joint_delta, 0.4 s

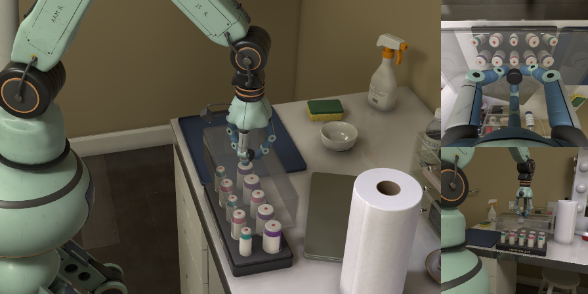R joints 21 17 111 4 45 -85, 404 -156 211, 0 0 -100, 48 88 0, 21, tips 0 -19 146, 16 9 146, -17 9 146. Torso joints 271. Base. Camera 88 -1325 1101, 17 79 -58, 98 -22 0

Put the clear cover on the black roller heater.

R498535515503451501485t500521489i475485483m524484484 B500500500
